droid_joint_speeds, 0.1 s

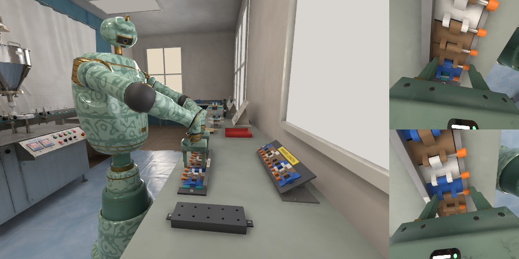R joints 77 31 -103 93 96 -82 1, 443 -142 27, 0 0 -100, -100 0 0, 72. L joints 65 16 -87 84 93 -99 9, 445 49 27, 0 0 -100, -100 0 0, 70. Torso joints 404. Base. Camera 555 -914 365, -14 97 -21, 99 14 -2

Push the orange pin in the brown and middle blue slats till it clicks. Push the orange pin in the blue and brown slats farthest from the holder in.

[-0.01, -0.05, 0.02, -0.13, 0.04, 0.01, -0.09, 0.42, 0.00, -0.02, 0.01, -0.07, -0.01, 0.02, -0.05, 0.43, 0.000, 0.000, 0.000, 0.00]
